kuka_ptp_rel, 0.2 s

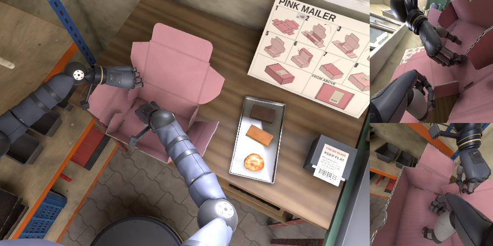R joints 56 5 -79 64 64 -45 -12, 546 117 17, 0 1 -100, 40 92 1, 44, tips 15 17 124, 21 77 125, 4 76 125, -12 76 122, -28 78 109. L joints 36 37 -37 76 84 -45 -86, 654 216 78, 57 -4 -82, -16 97 -17, 0, tips 17 -42 106, 20 -50 108, 7 -44 65, -10 -42 58, -22 -41 53. Torso joints 766. Base. Camera 289 -228 981, 31 22 -93, 46 -89 -6

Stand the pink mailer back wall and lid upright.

R: PTP_REL {A1 0.00, A2 -0.02, A3 0.03, A4 -0.10, A5 0.10, A6 0.01, A7 -0.12}
R: GRIP(29.0)
R: SET_thumb({thumb_x 0.6, thumb_y 1.0, thumb_z 0.1})
R: SET_index({index_x 0.1, index_y -1.2, index_z -0.3})
R: SET_middle({middle_x -0.9, middle_y -0.2, middle_z 0.5})
L: PTP_REL {A1 -2.69, A2 2.17, A3 0.18, A4 4.77, A5 -0.85, A6 0.95, A7 1.41}
L: SET_thumb({thumb_x -1.0, thumb_y 3.8, thumb_z 3.1})
L: SET_index({index_x -0.7, index_y -3.9, index_z 3.7})
L: SET_little({little_x -0.1, little_y -0.5, little_z -1.2})
